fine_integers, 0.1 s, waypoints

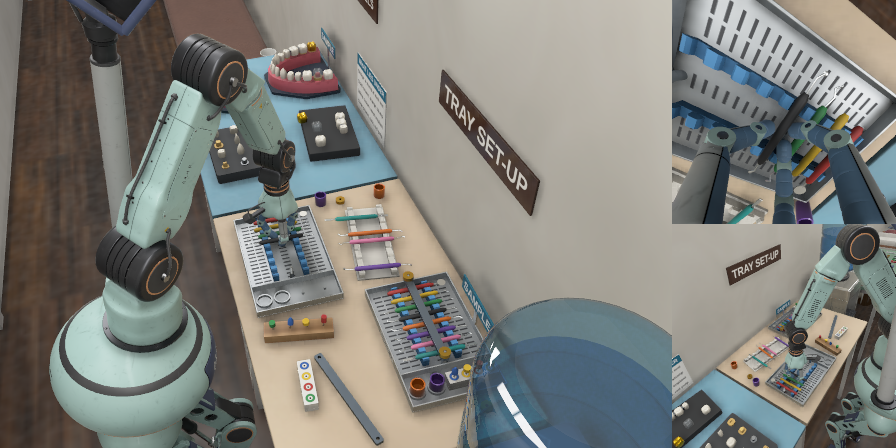R 245 284 30, -2 0 -100, -13 99 0, 16, tips 0 -20 146, 12 7 146, -13 7 145. Base. Camera 212 -934 1168, 10 73 -67, 99 -16 -2
24484,28437,3037,1998,-31120,-49,1648,0,-2019,14605,1174,747,14558,-1258,745,14513,0,0,0

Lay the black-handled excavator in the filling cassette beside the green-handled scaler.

24428,28418,3007,1867,-31219,78,2115,0,-2242,14653,1392,862,14565,-1267,848,14615,-4,-10,0
